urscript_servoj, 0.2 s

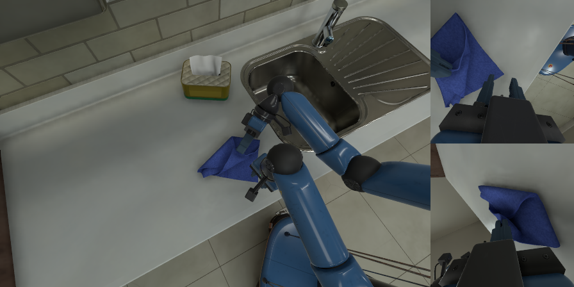R joints 31 25 80 49 -109 -2, 564 -324 59, 24 69 -68, -14 -67 -73, 2. L joints -49 45 55 -1 -99 -75, 480 -247 48, 3 -2 -100, -83 56 -4, 36. Torso joints 714. Camera 577 -65 698, 11 -36 -93, -95 -31 1
servoj([0.5475, 0.4390, 1.3920, 0.8583, -1.9013, -0.0373]) # right
rq_move(249) # right
servoj([-0.8614, 0.7890, 0.9685, -0.0099, -1.7192, -1.3071]) # left
rq_move(158) # left
set_torso([0.714])

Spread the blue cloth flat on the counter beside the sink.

servoj([0.5477, 0.4389, 1.3879, 0.8577, -1.8993, -0.0396]) # right
rq_move(253) # right
servoj([-0.8614, 0.7896, 0.9635, -0.0100, -1.7157, -1.3070]) # left
